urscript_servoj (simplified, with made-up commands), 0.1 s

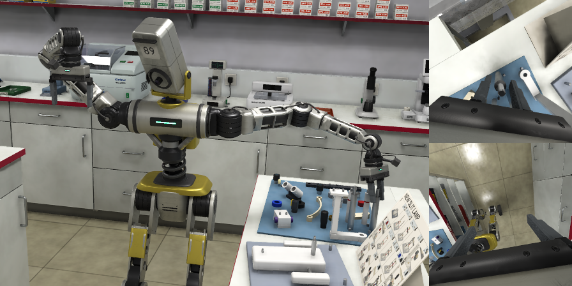R joints -5 132 43 103 -39 106 -140, 301 -269 483, 0 0 -100, 0 -100 0, 110. L joints 82 126 -102 61 -70 62 -23, 22 780 143, 18 18 -97, 73 -69 1, 39. Torso joints 417. Base. Camera 1876 441 846, -95 -14 -28, -16 99 4
right: servoj([-0.0862, 2.3068, 0.7472, 1.8028, -0.6732, 1.8459, -2.4487])
right: rq_move(0)
left: servoj([1.4288, 2.1953, -1.7802, 1.0634, -1.2276, 1.0889, -0.3934])
left: rq_move(164)
set_torso([0.417])
set_base([0.000, 0.000, 0.0000])

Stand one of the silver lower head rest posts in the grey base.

left: servoj([1.4640, 2.1798, -1.8299, 1.0467, -1.2345, 1.0701, -0.3975])
set_base([0.000, 0.000, -0.0001])
